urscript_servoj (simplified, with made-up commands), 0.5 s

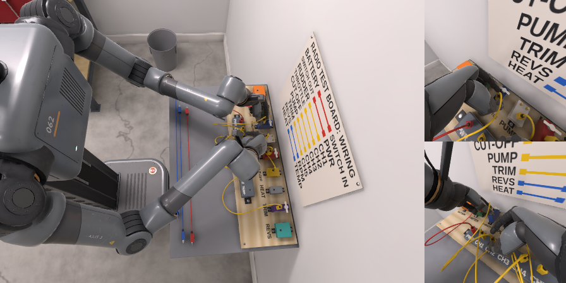R joints 28 15 -29 91 45 -63 37, 601 34 70, -25 58 -77, 96 26 -12, 9, tips 17 28 124, 25 64 125, 6 44 75, -13 40 67. L joints 26 13 -28 88 -2 -75 109, 676 107 69, 36 -50 -79, -53 -80 27, 10, tips 17 -28 124, 25 -65 125, 6 -44 75, -13 -40 67. Torso joints 714. Base. Camera 418 -299 850, 7 38 -92, 100 -7 5
right: servoj([0.4904, 0.2601, -0.5044, 1.5807, 0.7768, -1.0912, 0.6405])
right: rq_move(231)
right: set_thumb([0.017, 0.028, 0.124])
right: set_index([0.025, 0.064, 0.125])
right: set_middle([0.006, 0.044, 0.075])
right: set_ring([-0.013, 0.040, 0.067])
left: servoj([0.4488, 0.2263, -0.4880, 1.5384, -0.0287, -1.3118, 1.8972])
left: rq_move(228)
left: set_thumb([0.017, -0.028, 0.124])
left: set_index([0.025, -0.065, 0.125])
left: set_middle([0.006, -0.044, 0.075])
left: set_ring([-0.013, -0.040, 0.067])
set_torso([0.714])
set_base([0.000, 0.000, 0.0000])

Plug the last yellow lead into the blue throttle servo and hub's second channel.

right: servoj([0.4911, 0.2600, -0.5041, 1.5795, 0.7782, -1.0919, 0.6398])
right: rq_move(254)
right: set_thumb([0.018, 0.043, 0.121])
right: set_index([0.024, 0.048, 0.122])
right: set_middle([0.006, 0.044, 0.073])
right: set_ring([-0.013, 0.040, 0.066])
left: servoj([0.4489, 0.2264, -0.4879, 1.5377, -0.0278, -1.3109, 1.8966])
left: rq_move(229)
left: set_middle([0.006, -0.043, 0.076])
left: set_ring([-0.014, -0.041, 0.066])
set_base([0.000, 0.000, 0.0004])
